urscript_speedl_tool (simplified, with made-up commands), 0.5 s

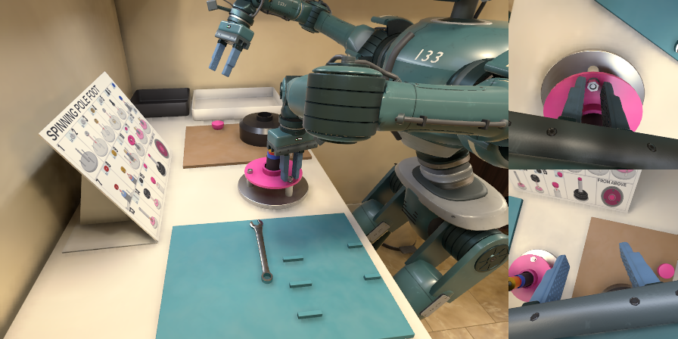R -94 204 879, -42 86 -28, -56 -1 83, 66. L 90 404 646, -1 100 -1, -91 -1 -42, 21. Base. Camera 477, 0 52 86, 100 0 0

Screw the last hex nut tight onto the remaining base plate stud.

right: speedl(in_tool([0.000, 0.000, 0.000, 0.00, 0.00, 0.00]), a=5)
right: rq_move(102)
left: speedl(in_tool([-0.001, 0.001, 0.000, 0.00, 0.02, -2.17]), a=5)
left: rq_move(206)
set_base([0.000, 0.000, 0.000])
